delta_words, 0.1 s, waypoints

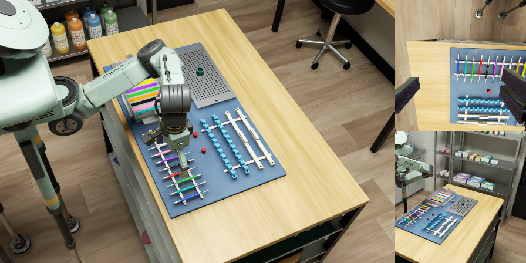R -7 1004 680, 0 100 0, -45 0 89, 118. Base. Camera 1289, 5 79 61, 100 -6 0

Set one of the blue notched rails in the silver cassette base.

R right 19 away 29 ccw 11 close 38 B500500500
